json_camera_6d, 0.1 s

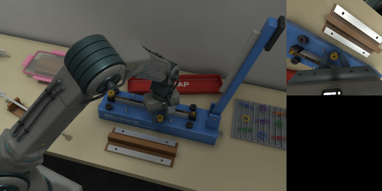R 58 77 1114, -1 67 75, -94 24 -24, 34. Base. Camera 951, 2 -66 -75
{"arm": {"position": [0.058, 0.077, 1.114], "rotation": [0.340, 0.705, -0.622, -0.940, 0.245, -0.236], "gripper": 0.034}, "base": [0.000, 0.000, 0.000]}

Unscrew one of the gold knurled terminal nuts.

{"arm": {"position": [0.058, 0.065, 1.101], "rotation": [0.332, 0.707, -0.624, -0.943, 0.243, -0.227], "gripper": 0.034}, "base": [0.000, 0.000, 0.000]}
